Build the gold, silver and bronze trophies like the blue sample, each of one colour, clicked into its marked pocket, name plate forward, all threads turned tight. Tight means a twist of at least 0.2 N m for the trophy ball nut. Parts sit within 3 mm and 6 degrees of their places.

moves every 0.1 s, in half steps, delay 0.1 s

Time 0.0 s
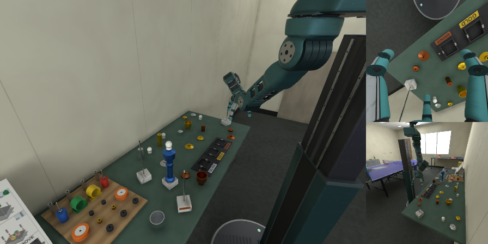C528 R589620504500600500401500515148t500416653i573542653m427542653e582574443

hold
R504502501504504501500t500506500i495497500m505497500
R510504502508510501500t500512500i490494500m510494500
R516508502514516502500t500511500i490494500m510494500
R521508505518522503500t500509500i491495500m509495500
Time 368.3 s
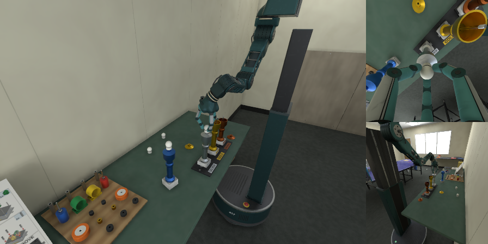C528 R532607439501600500592499460026t500479654i518511654m482510654e587560487

R500496502502586502500
R500496500500576500500t500501499i499499499m501500499
R500488502500558500500t500502497i498499498m501499498
R500474502500530500500t500503496i498499496m502499497
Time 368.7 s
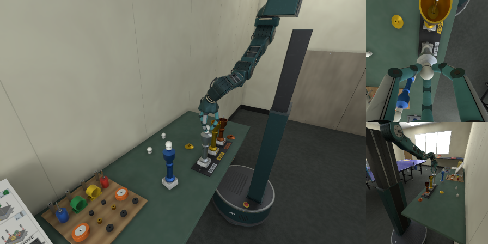C528 R532607439500600500552500415026t500479654i519511654m482511654e581544478

R500474500500488500500t500505495i496498496m504498496
R502486500500446500500t500504497i495497496m503498498
R504498503500416500500t500500501i498499500m500500501
R502502502500398500500t500497503i501501502m499501502
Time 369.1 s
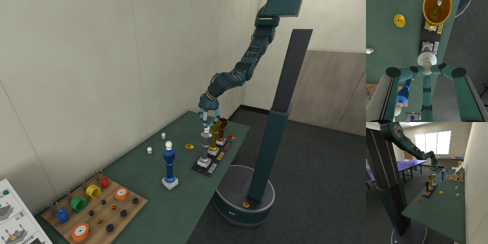C528 R532603439500600500566500425017t500484649i515508649m485509650e581545478

R500502502500388500500t500497503
R500500502500386500500i502501502
R499500504500386500500
R500500502500384500500
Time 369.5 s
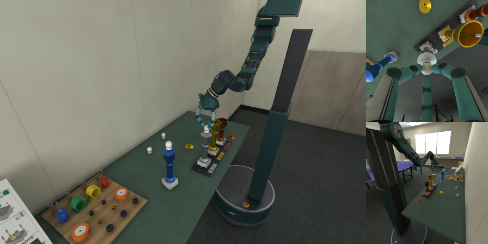C528 R532603439500600500600500495022t500480652i517510652m483510652e587561488

R500500502500392502500
R498500500500430502500
hold
R500500500
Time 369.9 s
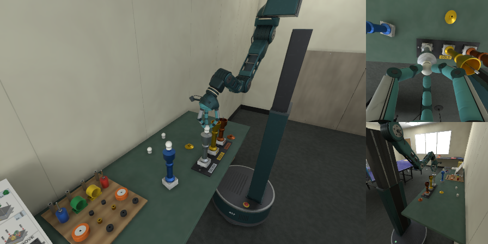C528 R532603439499600500584500554023t500480652i517510652m483510652e588567496

hold
R502502502
R502514502
R500526502500508500500
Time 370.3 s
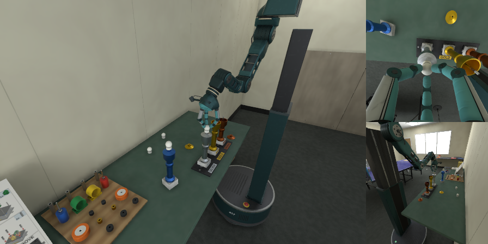C528 R532604439500600500584500554023t500480652i517510652m483510652e588568496

R500522502500546500500
R502512502500588498500m500500501
R500506500500610500500t500502500m502499501
R500504498502616500500t500505500i498499500m504498500
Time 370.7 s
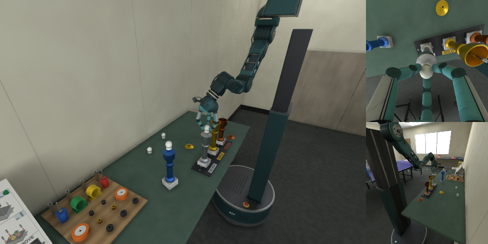C528 R532607439500600499599500516027t500478653i518510653m481511653e588566494

R500502498502618500500t500507499i498499499m507496498
R500498500502614500500t500508497i496498498m508495496
R500496500500598502500t500509496i495497498m509495495
R500496500500582502500
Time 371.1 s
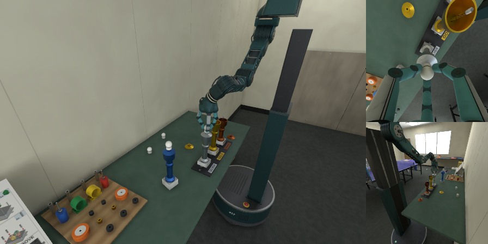C528 R532607439500600500579500438025t500480654i518511653m482510654e585555483

R500494502500572500500
R504484503500550500500t500500498i497498498m500500499
R504470503500520500500i495497497
R502472498500474500500t500500498i493496496m502499498
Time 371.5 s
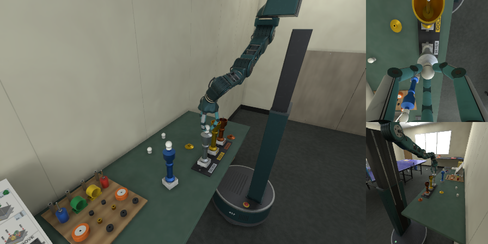C528 R532606439500600500546500411026t500480652i519511653m481511653e579540477

R502488500500434500500i492496496m502499499
R502502502500408500500t500500501i498499500m501500500
R500502502500396500500i503501502m500500501
R500502502500388500500i505503503
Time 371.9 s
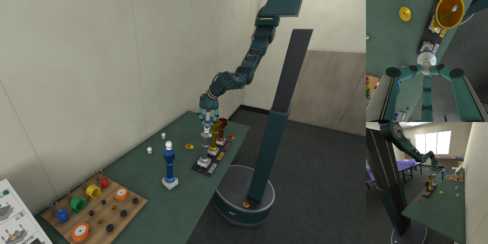C528 R532603439500600500582500443019t500480652i513507650m483510652e583551481

R499502504500386500500
R499500504500386500500
R500500502500384502500
R500500502500402502500
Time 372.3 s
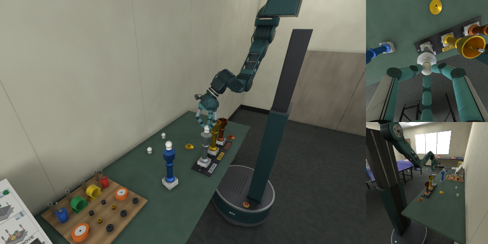C528 R532603439500600500598500521023t500480652i517510653m483510653e588564491

R500500502500444502500
hold
hold
R500500500
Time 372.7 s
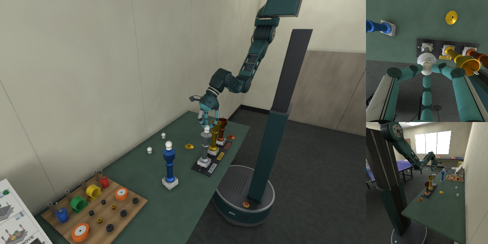C528 R532603439499600500584501554023t500480652i517510653m483510653e588568496

Rt500495500i504502500m496502500
Rt500494500i505503500m495503500
hold
hold
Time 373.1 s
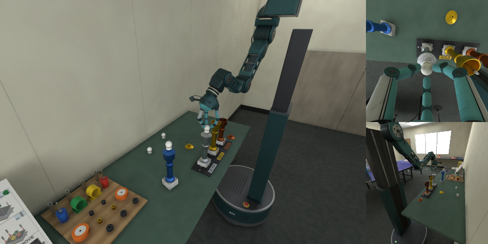C528 R532603439499600500584501554031t500476652i520512653m480512653e588568496

R500504500
R500514500
R502520500
R502514500
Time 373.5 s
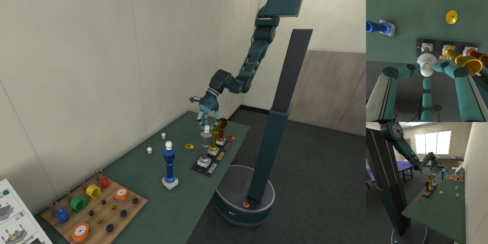C528 R532605439499600500584500554034t500474652i522513653m478513653e588568496

hold
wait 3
R498498500
hold
hold
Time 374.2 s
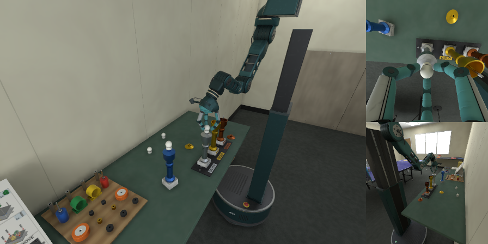C528 R532606439499600500584501554034t500474652i522513653m478513653e588568497

R500500500
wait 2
Rt500504500i496498500m504498500
Ri495497500m505497500
Rt500504500
Rt500504500i495497500m505497500
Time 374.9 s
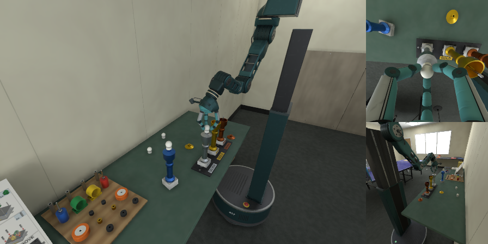C528 R532606439499600500584501554027t500478652i519511653m481511653e588568496

Rt500505500i499500499m500500499
Rt500502499i495497498m505497498
Rt500509495i485492492m515491492
Rt500516491i476487486m524486486
Rt500519490i474485483m526485483
hold
R500500500500516500500i475486484
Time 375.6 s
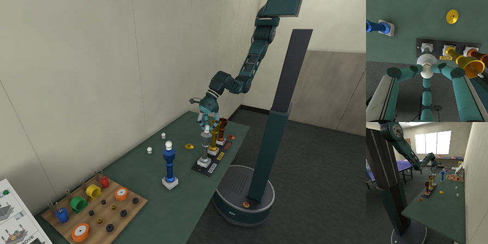C528 R532606439499600500584500554022t500481651i516510652m483510652e588568496

R500500500500558498500
R500500500500598498500
R500500498500614500500
R500500498500616502500
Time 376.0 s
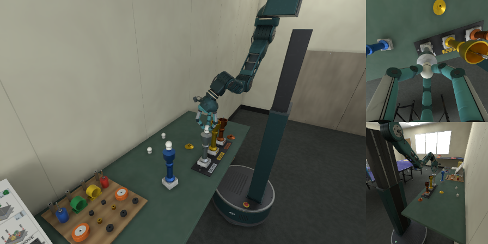C528 R532606439501600500600499509022t500481651i516509652m483510652e588566493

R500500498500616502500
R500500498502610500500
R498500498502594500500
R498500498500580500500
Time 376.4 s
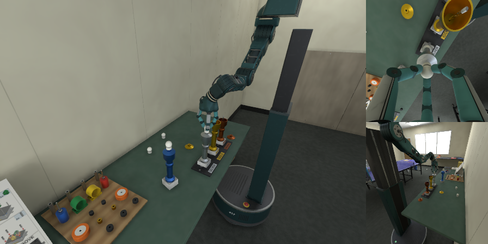C528 R532606439500600500577500436022t500481651i516509652m483510652e584554482

R498500498498570500500
R500500500500546500500
Ri475486484m523487485
R500502500
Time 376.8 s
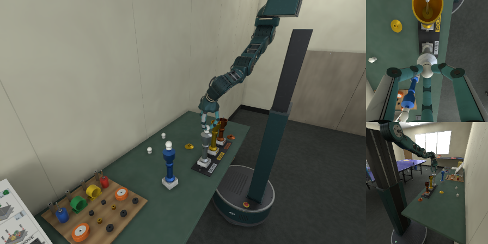C528 R532606439499600501546501411020t500481651i516509652m484509651e579538476

hold
hold
R498498500
R500494500
R500492500
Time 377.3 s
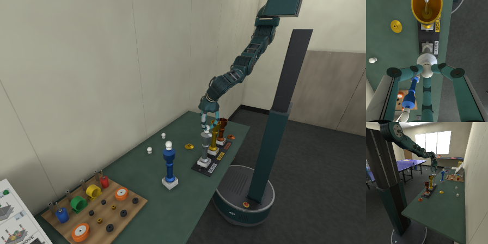C528 R532606439500600501546501411020t500481651i516509652m484509652e578538475

hold
R500494500498502500500
hold
hold
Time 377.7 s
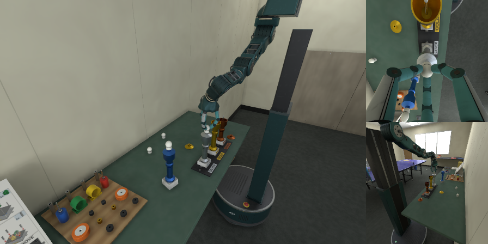C528 R532606439500600500546500411020t500481651i516509652m484509652e579539476

Rt500513494i481489489m518490490
Rt500505498i493496497m506496497
Rt500499500i501500500m499500500
Rt500499500m499501500
Rt500498500i501501500m498501500
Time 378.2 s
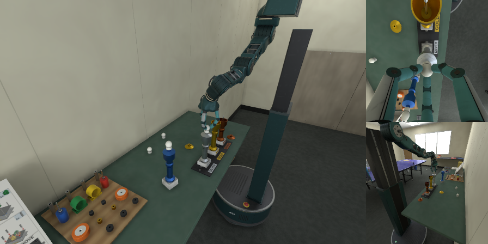C528 R532605438500600500546500411023t500480652i517510653m483510652e579539476

Rt500498500i502501500m498501500
Rt500495500i506503500m495503500
Rm495503500
Rt500496501
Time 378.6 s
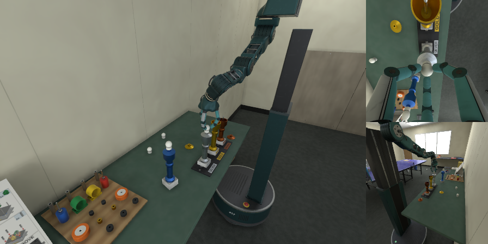C528 R532605438500600500545500411030t500476652i521512653m480511652e579539476

Rm497502501
R500496502
R500480502t500499500
R500464500
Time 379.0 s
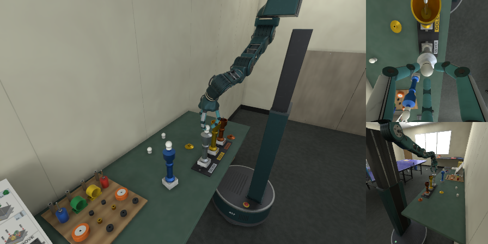C528 R532604439500600500545500411037t500473653i523513653m477514653e579539476

R507462493502498500500
R520470487506494499500
R542478474510490500500
R560488463512486500500
